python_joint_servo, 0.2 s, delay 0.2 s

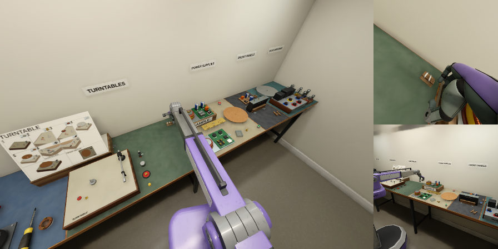R joints -10 86 200 2 -55 -4, 804 151 98, -10 -2 -99, 97 23 -11, 24, tips 16 18 106, 16 78 106, 6 36 86, -9 31 78, -18 32 70. Torso joints 674. Base. Camera 36 158 836, 69 -12 -72, -17 -99 0
arm.servo_j([-0.170, 1.505, 0.200, 0.039, -0.965, -0.074])
arm.gripper.move(0.024)
arm.move_thumb(0.016, 0.018, 0.106)
arm.move_index(0.016, 0.078, 0.106)
arm.move_middle(0.006, 0.036, 0.086)
arm.move_ring(-0.009, 0.031, 0.078)
arm.move_little(-0.018, 0.032, 0.070)
torso.move(0.674)
base.move(0.000, 0.000, 0.000)

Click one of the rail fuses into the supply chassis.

arm.servo_j([-0.245, 1.450, 0.263, -0.103, -0.933, 0.200])
arm.gripper.move(0.019)
arm.move_thumb(0.016, 0.024, 0.105)
arm.move_index(0.016, 0.074, 0.104)
arm.move_middle(0.006, 0.035, 0.085)
arm.move_ring(-0.009, 0.031, 0.076)
arm.move_little(-0.018, 0.032, 0.069)
